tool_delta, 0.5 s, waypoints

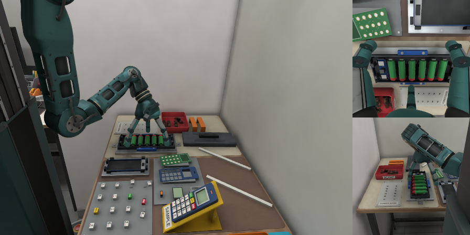R -88 450 670, 1 99 -13, -91 6 40, 148, tips 0 -84 152, 72 42 153, -73 42 153. Base. Camera 496, 3 46 89, 100 -5 0

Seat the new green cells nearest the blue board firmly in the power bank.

R502494503501502500500t500500501i500500500m501500500 B500500500
